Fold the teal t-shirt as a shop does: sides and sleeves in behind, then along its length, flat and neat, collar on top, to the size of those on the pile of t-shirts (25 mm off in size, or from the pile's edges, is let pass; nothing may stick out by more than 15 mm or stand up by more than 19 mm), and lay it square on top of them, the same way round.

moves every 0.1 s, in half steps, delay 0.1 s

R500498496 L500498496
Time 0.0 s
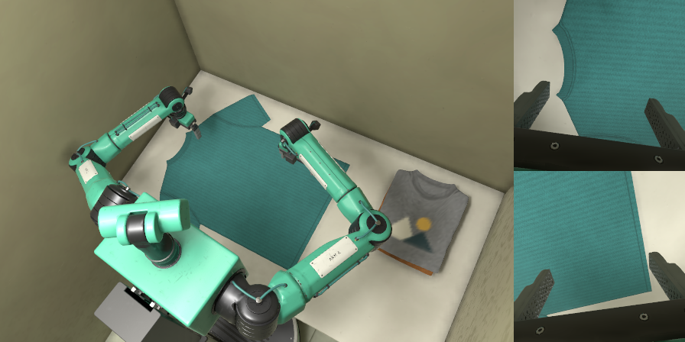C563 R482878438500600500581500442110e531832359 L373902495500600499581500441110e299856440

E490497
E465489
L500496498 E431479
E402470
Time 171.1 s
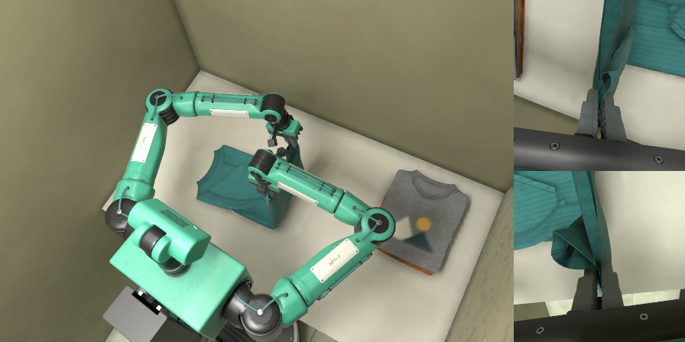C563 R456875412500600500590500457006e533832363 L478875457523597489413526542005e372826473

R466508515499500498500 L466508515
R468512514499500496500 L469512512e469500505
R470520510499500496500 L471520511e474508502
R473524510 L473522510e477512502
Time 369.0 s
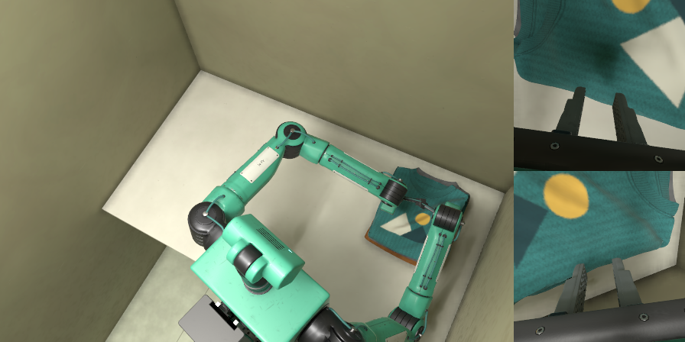C563 R608918392525593526544466583030e559911306 L565918416515596525453529417032e476849447

R494496497 L496498496
R487496482504500496500 L487496482
R479496464509498494500 L479494467501500499500
R475496457510498496500e478526457 L476494462504500499500
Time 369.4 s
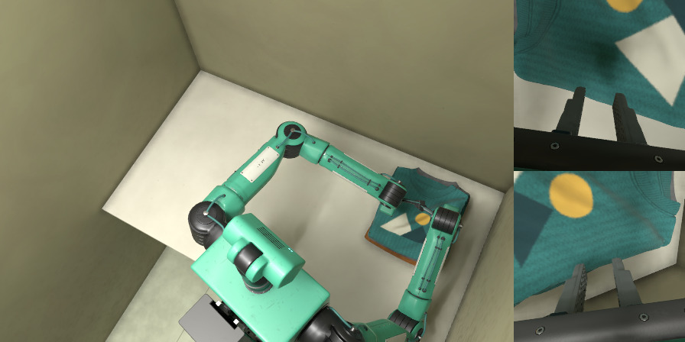C563 R607918390526592528543463582030e558913304 L563918414515596525453529417032e476849447

R476496462510500496500 L478496463
R485498479 L485498479
R494498494501500499500 L493498493
hold
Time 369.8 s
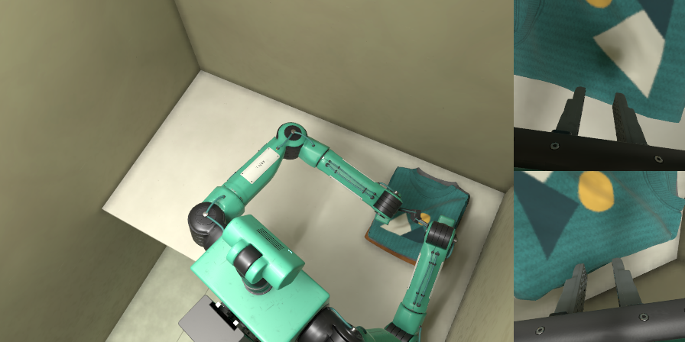C563 R603918383528590533542458580030e554917295 L559917407516595527453531418032e476850446

hold
R487498482503500497500 L489498483501500499500
R478498463509498494500 L479498464
R474498456511498494500 L475498457501500499500
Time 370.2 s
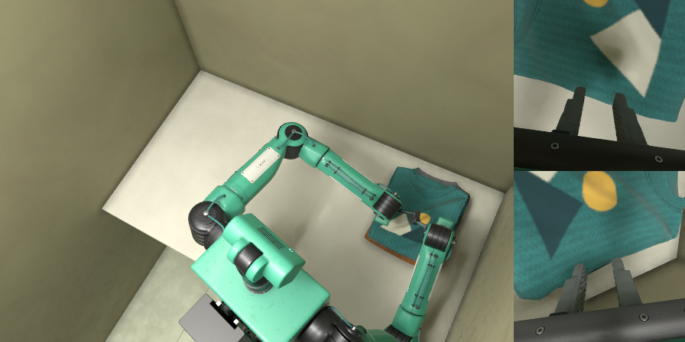C563 R601918381530589534541456580030e553918293 L558918405516595527453532418032e477850446

R476498462510500496500 L476498462501500499500
R486500477 L485500479e504500496
Le506492497
L499498501
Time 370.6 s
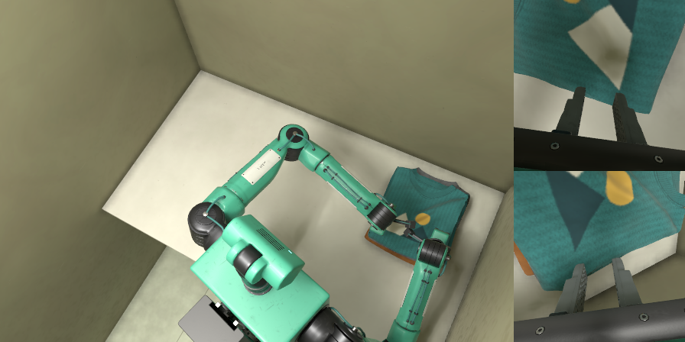C563 R598918374532586540539450577030e548921283 L555917399517595528453533418032e478851445

R497498500
R496498496500500497470 L496498499500500500468
R500500480496500493500 L483502491
R506504466490500490500e503498480 L473508484
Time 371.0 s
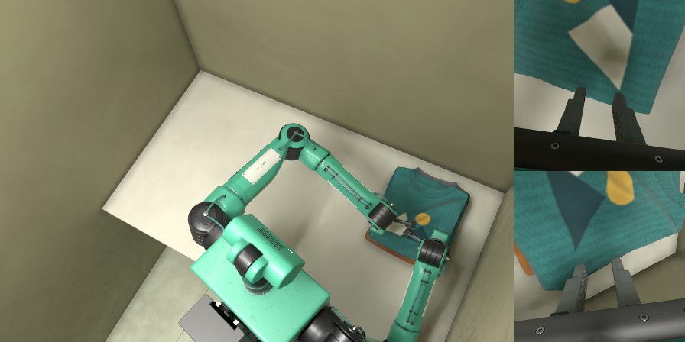C563 R598918374533586539539450577017e548921282 L554918398516595528453532418020e478850445

R506508463487500490500 L472512483499500501500
R505510468487502490500 L475514486
R504512473490502490500 L479514487
R503514477492500491500 L482516490
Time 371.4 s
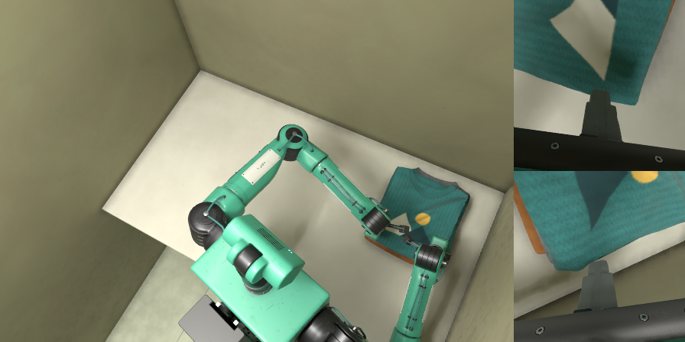C563 R599920366540586531536454581000e549921277 L549921395516595527453532418000e477852446

R500516483493500496500 L487520493499500499500
R500518489494502497500 L490522493
R500520492496502496500 L492524494
R499520493497500497500 L493522496
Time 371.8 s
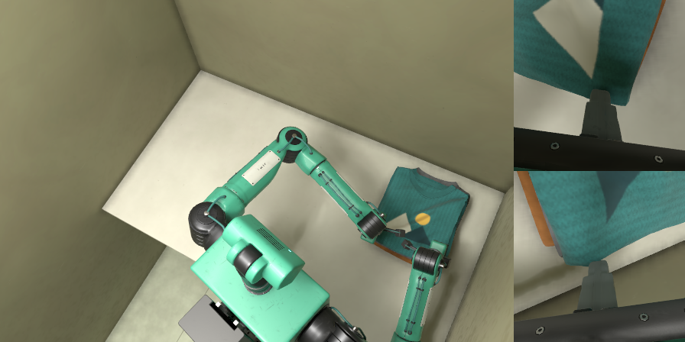C563 R600924363543586527534457583000e548921273 L547926393516595527453531417000e476855445

R496518493 L494518497
R496516496 L496514496
R496514496 L496512496
R496514493 L496512496
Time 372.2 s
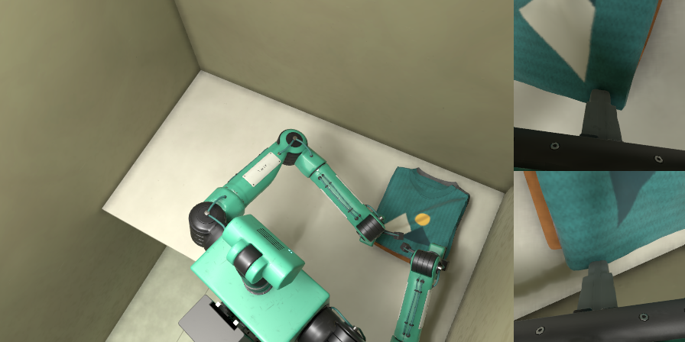C563 R600929361544586526534458584000e547921270 L546930393516595527453531417000e476858445

R496512496 L494510497
R496510496e489504500 L494508497
R496510496 L494508497
R496510496 L496506496
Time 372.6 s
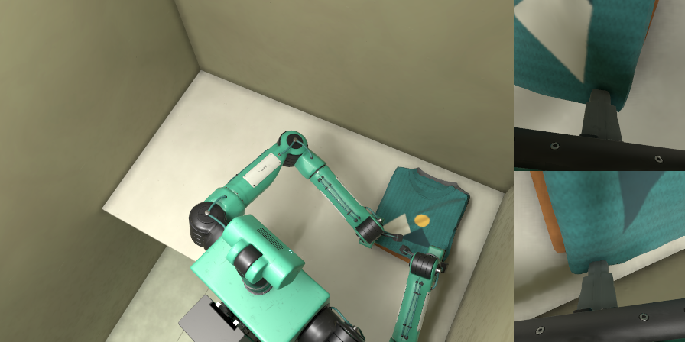C563 R600932360544586526534458584000e545922268 L545932392516595527453531417000e476859444

R497508497 L497504497
R497506497 L496502499
hold
L497500500
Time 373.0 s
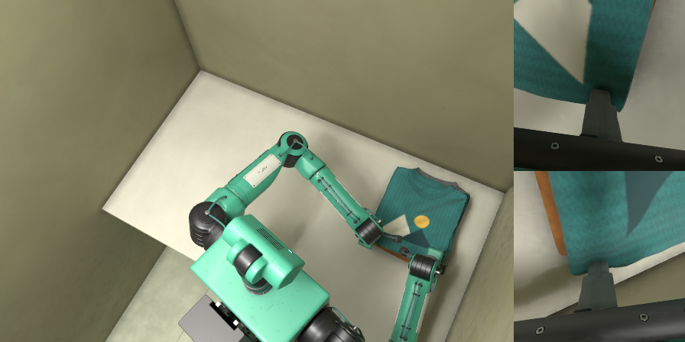C563 R599934360544586526534457584000e544922267 L545933391516595527453531417000e476860444

hold
R497500500
hold
R496502499 L499502499
R497504497 L499506499
L496506499
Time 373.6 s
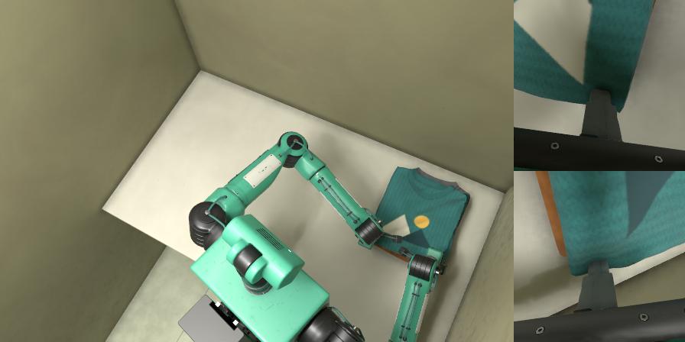C563 R599934360544586526534457584000e543922267 L545934391516595527453531417000e476861444

R499504499 L497504500
hold
hold
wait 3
R496494499 L497492500
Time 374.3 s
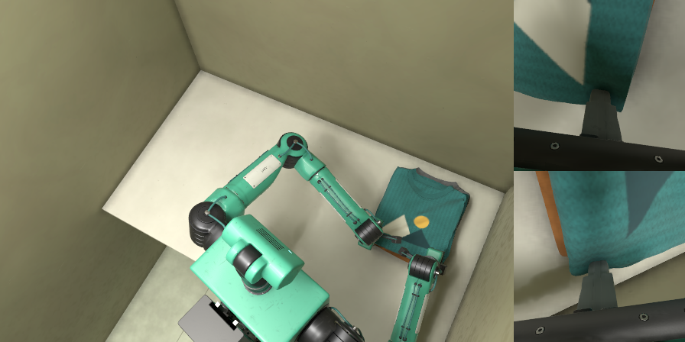C563 R599934360544586526534457584000e543922266 L545935391516595527453531417000e476861443

R496486499 L497482500
R497478500 L500478500
R497474500 L499476499
R496472501501500501500 L496474499
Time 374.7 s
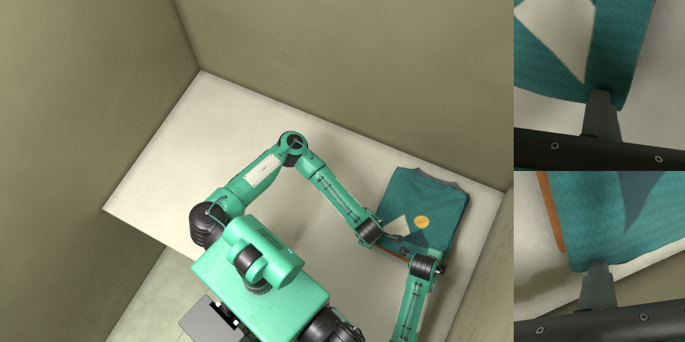C563 R599931360544586526534457584000e544922267 L545931391516595527453531417000e476860444

R496472501501500504500 L497474500
R493472504501500504500 L503472500
R490472507504500504500 L504472499
R489470511506500506500 L506472497e510480499
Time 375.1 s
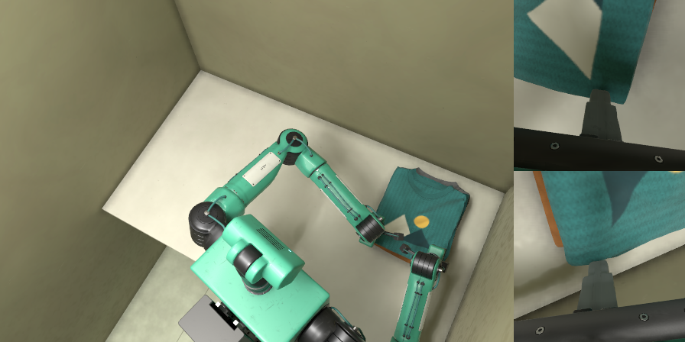C563 R598925360541587527535457583000e546921269 L546926391516595527453531417000e476857444

R489470511507500507500 L507472499
R491480508 L506480500
hold
hold
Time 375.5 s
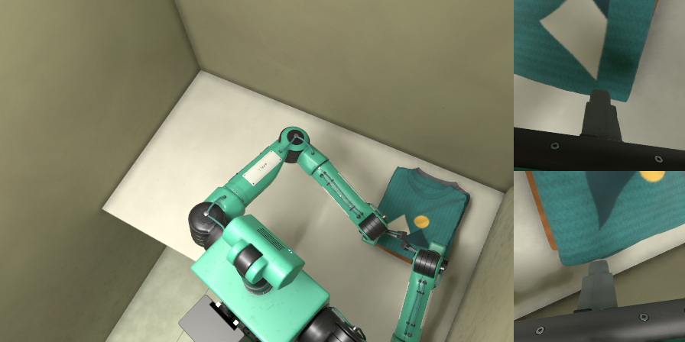C563 R597921362538587530537455582000e548921272 L547921391516595527453531417000e478854444

hold
R506498514 L504500513
R512498527e507498530 L511498526
R514498531e508498534 L515498533
R515498530e511496531 L515498530
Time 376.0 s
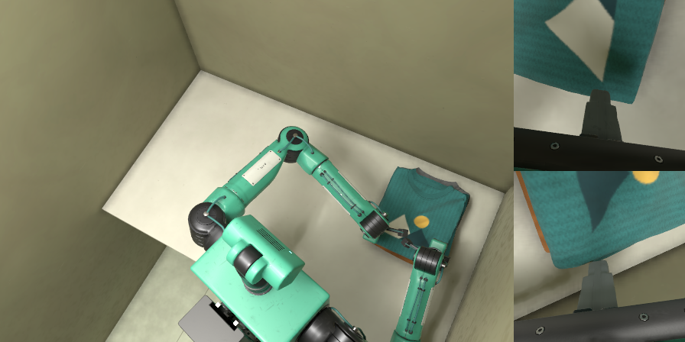C563 R598921365538587531537455582000e548921276 L549921393516595527453531417000e477853445

R514498528e512494530 L514498528
R512496527e511494528 L512498527
R507496516 L507498518
hold
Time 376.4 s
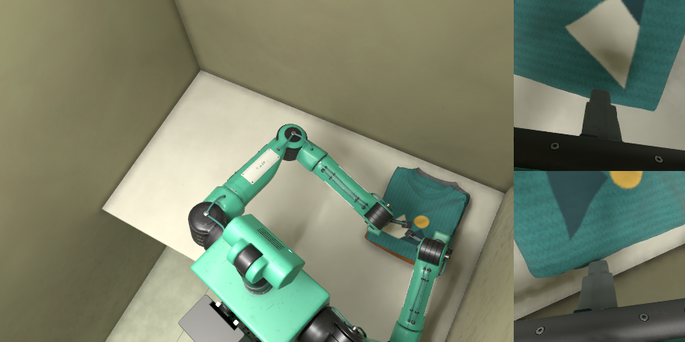C563 R602921372538587530537456582000e551920282 L553921400516595527453531417000e476852446

hold
hold
R501512501497498494500 L491512503
R504528504496500490500 L486528508
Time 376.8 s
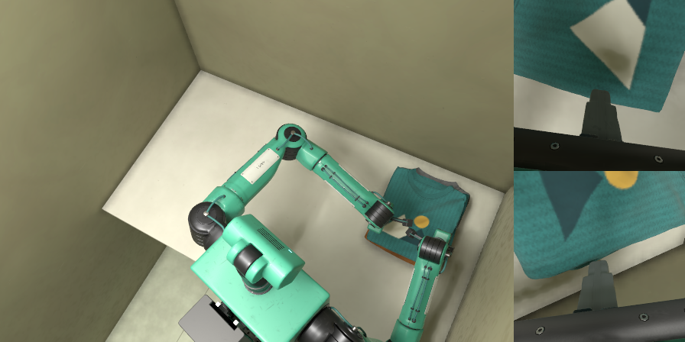C563 R602921372538587531537455582000e551920282 L553921401516595527453531417000e475852446

R506530503 L484530510
R506526503499500499500 L486528508
R503528500 L490532504
R500532500 L496534501
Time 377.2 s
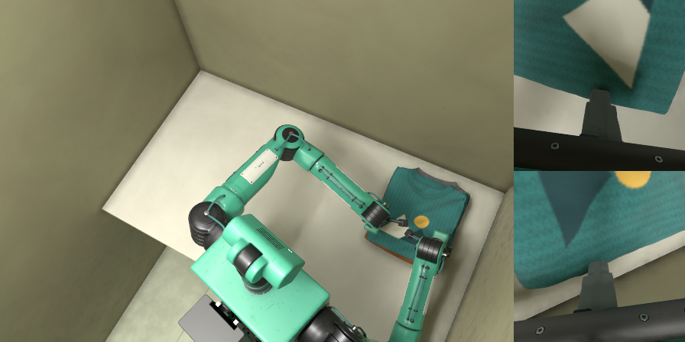C563 R604927373541586529535456583000e550920281 L550928403516595527453531417000e473856447

R497528500 L497528500
R497518500 L497518500
R497508500 L497508500500500500500
R497498500 L497500500
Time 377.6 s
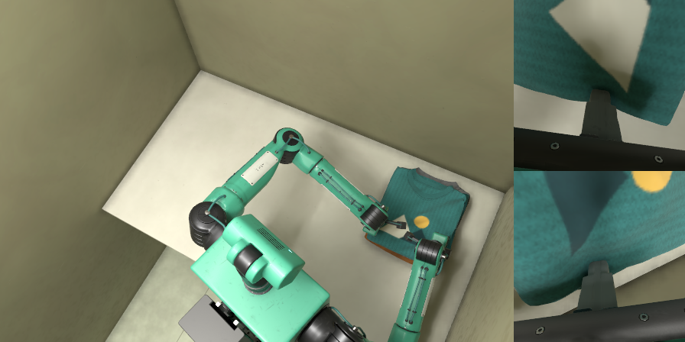C563 R604933373541586528535456583000e549921279 L550934403516595527453531417000e472859447

R497484500 L497484500
R500468503e507498518 L500468503
R513462521497500500500 L510462518
R525466540496502501500 L518466536e500472508
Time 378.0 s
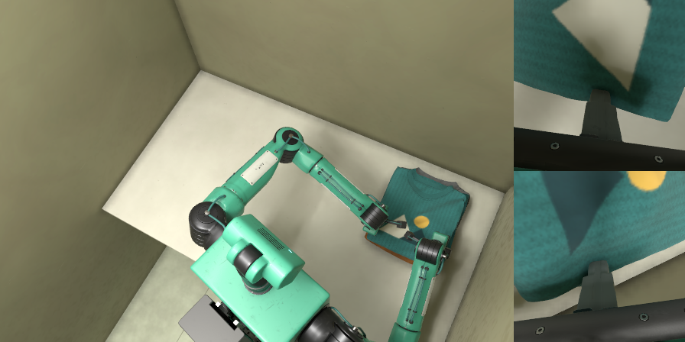C563 R604931373541586529535456583000e549921280 L550931403516595527453531417000e472858447

R532484547494502503500 L521486544
R529504544494502503500 L518504541
R517522526 L510522524
R503532509500500500500 L503530506
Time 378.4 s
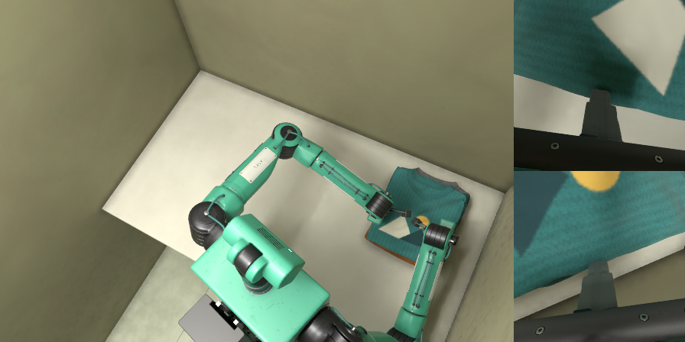C563 R611928383540588524537460584000e555917292 L555928412516595527453531417000e472854449

R496528499 L497526497
R499516499 L499516499
R499510499 L499510499
hold
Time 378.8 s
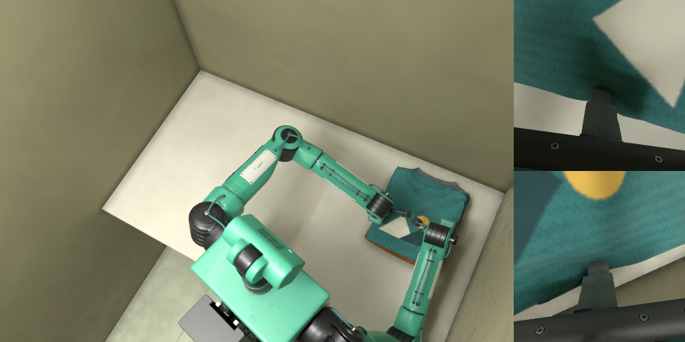C563 R612934384540588524537460584000e554918292 L555934413516595527453531417000e472857448

hold
hold
R497484500 L497482500
R500466503 L499466504
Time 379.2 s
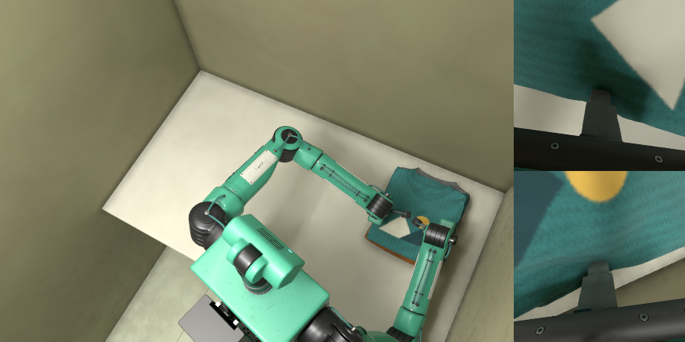C563 R612934384540588524537460584000e554918292 L555934413516595527453531417000e472858448

R511458523496500501500 L510464518
R524462544493502504500e525470571 L519470534499500501500
R529482555493502504500 L525486543
R526504553493502504500 L522504540499500501500
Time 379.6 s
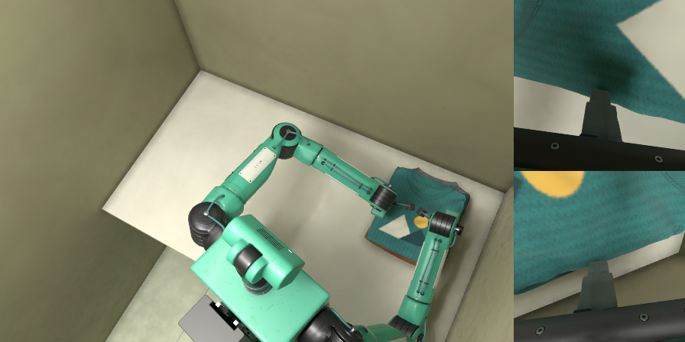C563 R616927390538590521538464585000e558914300 L559927418515595526453530417000e471854449

R515522530 L513518521
R504530507 L503524506
R497528497 L497522497e501510496
R497518497 L497516497e504506496
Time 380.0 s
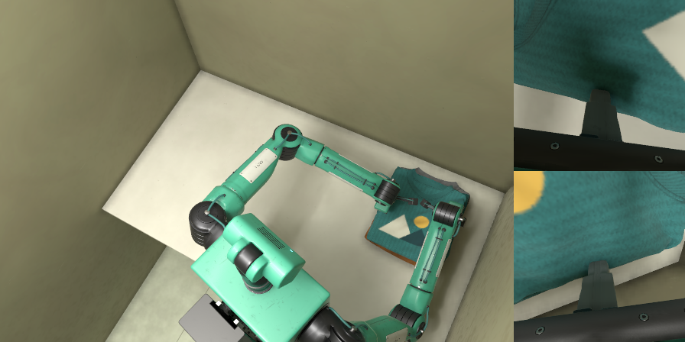C563 R619932396537591518540467586000e560911307 L561932422515596526453529417000e472856448

R497510500 L497508500
R497500500 L499500501
R499482499 L497482500
R500466503 L499468499
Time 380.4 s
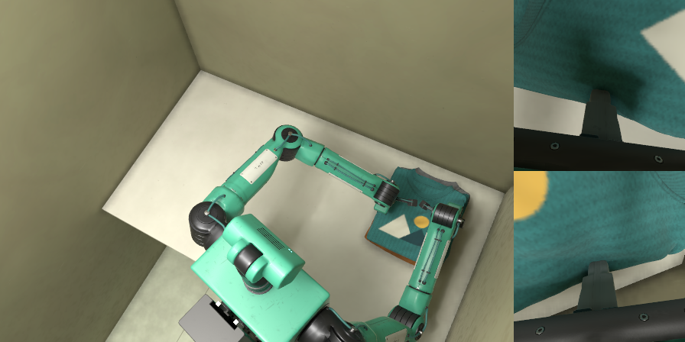C563 R619934396537591519539467586000e559912307 L561933422515596526453530417000e472856448

R511460523496502501500 L506462506
R522464545491502503500 L513464513
R528482554491502503500 L514474517
R526502550494502503500 L515480516
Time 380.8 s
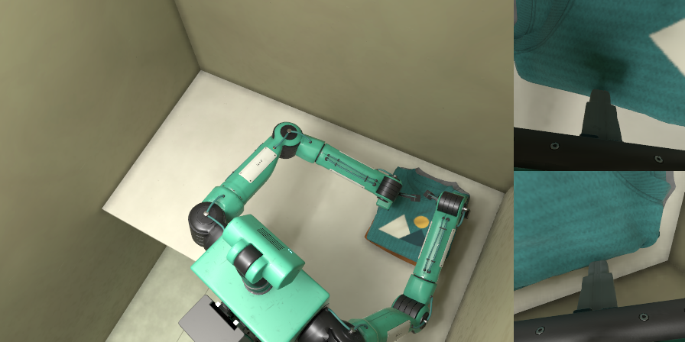C563 R622927403536592515541471586000e563906315 L563925424515596526453530417000e473853449

R515520530 L518482516
R501532507500500500500 L521488516
R497530497 L520494514
R499520499 L521494516
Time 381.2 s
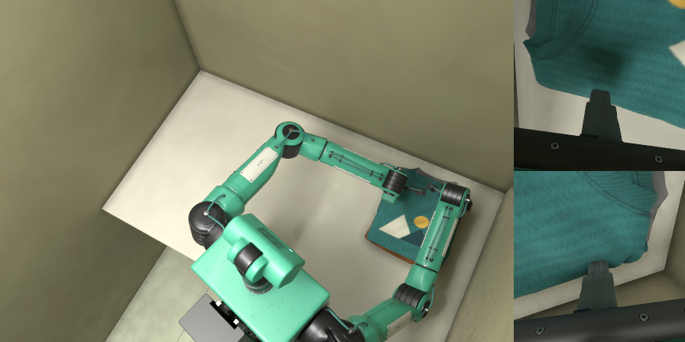C563 R625932408534593512542473587000e564901322 L568923428515596526453530417000e475851448

L522496517e516496487
R499498499 L524496519e517496486
R497482497 L525496520e520500483
R496466499 L527496519
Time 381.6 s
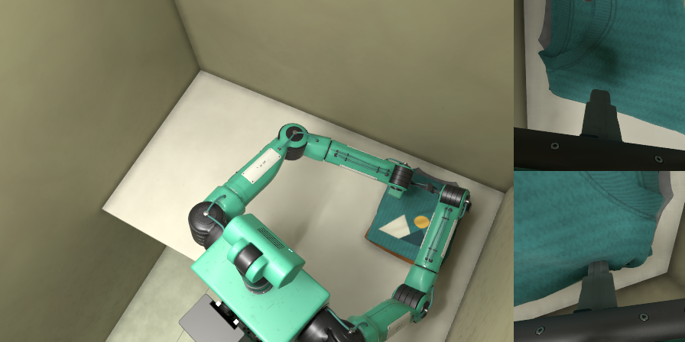C563 R626934408535593512542473587000e563902322 L573922432515596526453530417000e478850445

R491450506501500504500 L528496520
R487446510503500506500 L527496519
R489464508 L514496511
R493486501501500501500 L503498503
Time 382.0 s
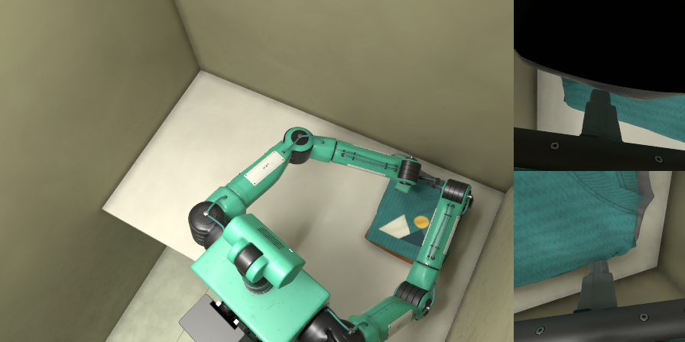C563 R624924410532594514542473586000e565899323 L580922436514596526453529417000e482850441

hold
R499498499
R497498503501500501500 L500498500499500499500
R484498521506500509500e488494525 L511498506497500494500
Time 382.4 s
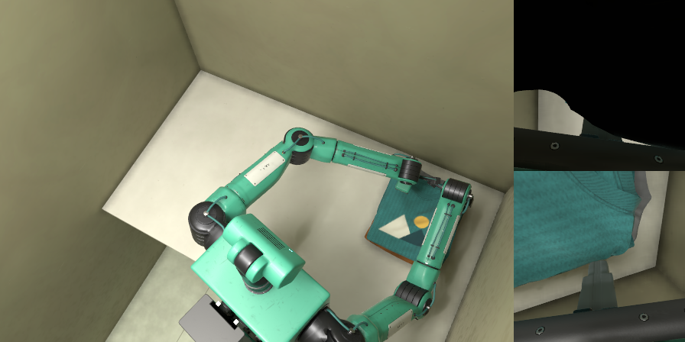C563 R624923410532594514543472586000e565899324 L580922436515596526453530417000e482851441

R473498541511500517500 L524500513494500489500
R468498548513500521500 L528502514493500487500
R471500545513500521500 L525504514493500490500
R474500539511500517500 L523504512494500489500
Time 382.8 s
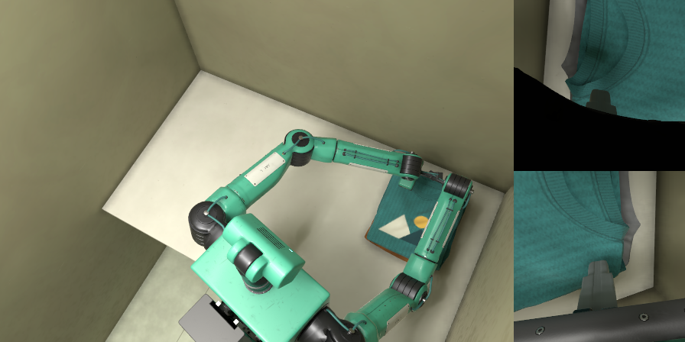C563 R619924418519596522546472584000e562897329 L585923439522595521455529416000e482852440

R474500537511500517500 L521506510494500489500
R477502534510500516500 L518508510496500490500
R481502532510500513500 L518510510497500491500
R484504527510500513500 L515510507496500493500
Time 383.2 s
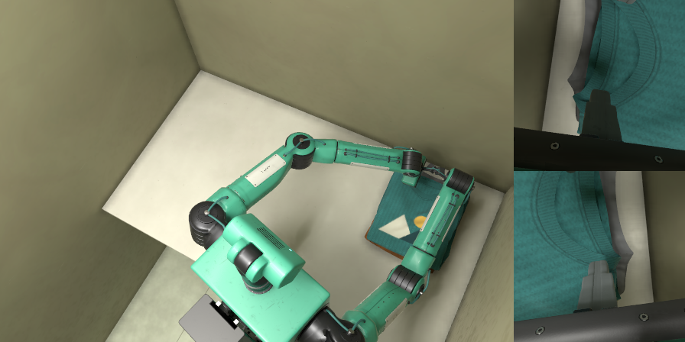C563 R614925427507595529550471582000e560895335 L591925442529594518457529415000e483855439

R486506523508500511500 L514510506496500493500
R490512521507500510500 L511514506497500494500
R491518520507500510500 L508518506497500494500
R493522515504500507500 L506520506497500494500
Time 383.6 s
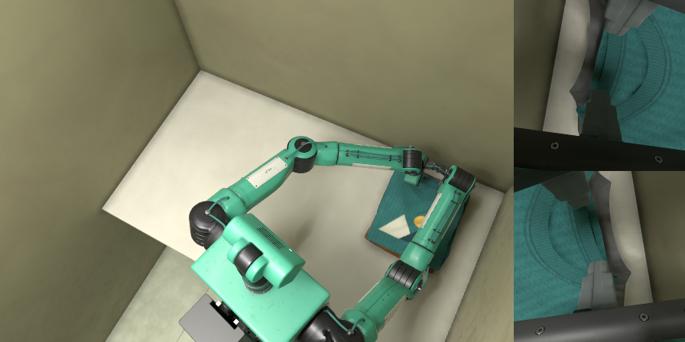C563 R612928432498594535553471580000e559893338 L594928443533593515458528414000e484858437

R494524511503500506500 L503518503499500496500
R496514504 L500510500
hold
hold
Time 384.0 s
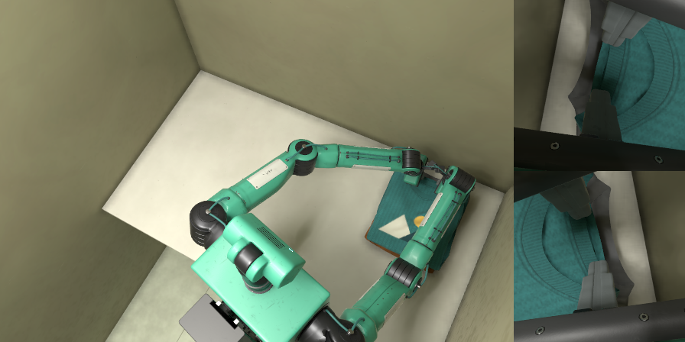C563 R611932434495593537554472579000e559892340 L595932444535593514459528413000e484860435

hold
R499504499 L497504500
R497510500 L497510500
R497512500 L497510497
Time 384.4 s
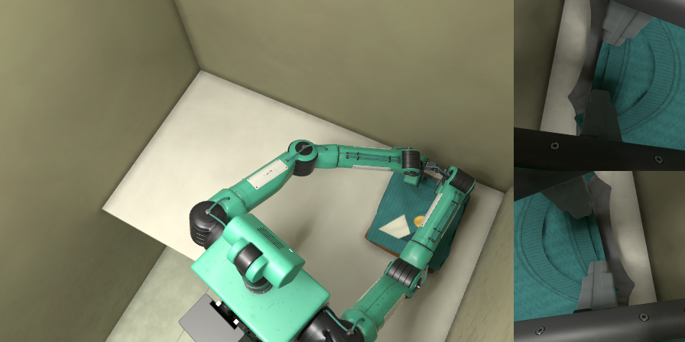C563 R611933434495593537554471579000e559892340 L595933444535593514459529413000e484861435

R497510500 L497510497
R497510497 L497510497
R497510497 L499510499
R499506499 L497506500
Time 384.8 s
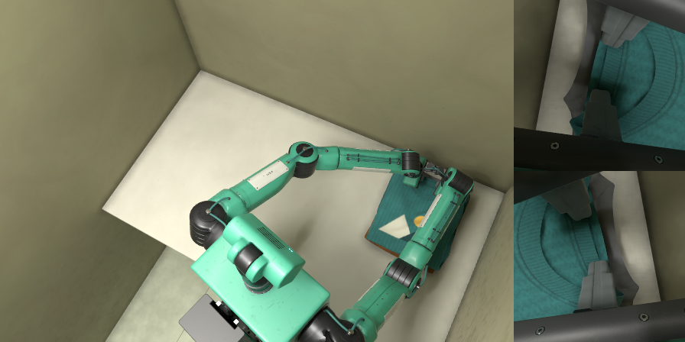C563 R611936434495593537554472579000e558892340 L595936444535593514459529413000e485862434

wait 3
R497500500
R497502500 L497500500
R500502500 L499500501
hold
